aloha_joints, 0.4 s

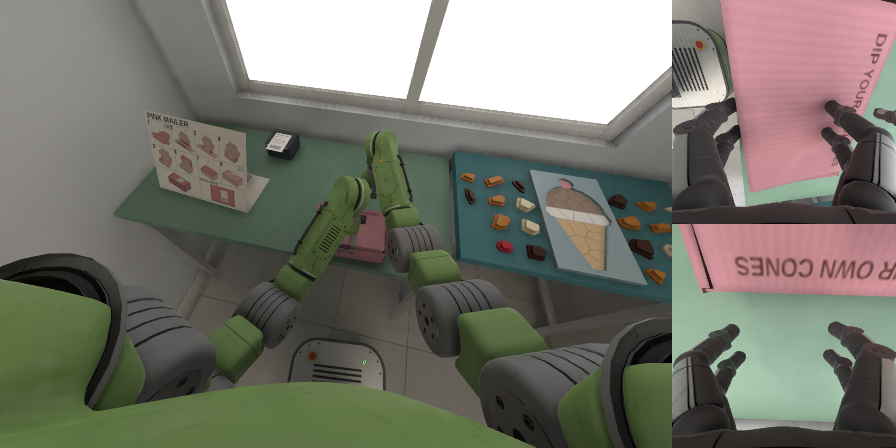R joints -14 41 10 50 139 119 64, 653 -64 879, 8 0 -100, 2 100 0, 99, tips 18 -58 147, 18 58 146, -18 57 147, -18 -57 147. L joints -27 -15 67 56 133 124 -20, 486 8 890, 16 -1 -99, 99 -4 16, 94, tips 18 53 146, 18 -57 147, -18 -58 147, -18 56 147. Torso joints 728. Base. Head 6 58. Camera 99 8 1561, 53 6 -85, 11 -99 0
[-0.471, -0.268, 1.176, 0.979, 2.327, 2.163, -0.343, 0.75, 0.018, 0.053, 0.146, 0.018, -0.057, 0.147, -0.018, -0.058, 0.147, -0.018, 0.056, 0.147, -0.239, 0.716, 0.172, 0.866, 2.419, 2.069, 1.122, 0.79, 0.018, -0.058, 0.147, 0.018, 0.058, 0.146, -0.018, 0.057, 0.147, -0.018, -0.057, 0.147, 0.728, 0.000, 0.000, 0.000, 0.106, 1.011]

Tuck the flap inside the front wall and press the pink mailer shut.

[-0.470, -0.270, 1.288, 0.942, 2.239, 2.304, -0.437, 0.75, 0.018, 0.056, 0.146, 0.018, -0.056, 0.148, -0.018, -0.058, 0.147, -0.018, 0.056, 0.147, -0.240, 0.670, 0.297, 0.920, 2.283, 2.290, 1.014, 0.78, 0.018, -0.058, 0.147, 0.018, 0.057, 0.146, -0.018, 0.057, 0.147, -0.018, -0.057, 0.147, 0.728, 0.000, 0.000, 0.000, 0.106, 1.011]
